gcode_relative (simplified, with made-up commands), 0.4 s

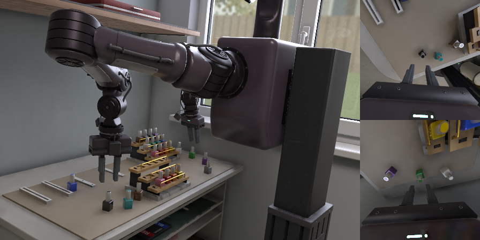R 562 -382 98, -2 -26 -97, 100 -6 0, 29. L 346 278 117, -1 0 -100, -35 -94 0, 29. Base. Camera -401 857 470, 64 -75 -18, -74 -66 9

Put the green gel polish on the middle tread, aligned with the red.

T1 G91 G1 X-0.3 Y-0.1 Z-4.3
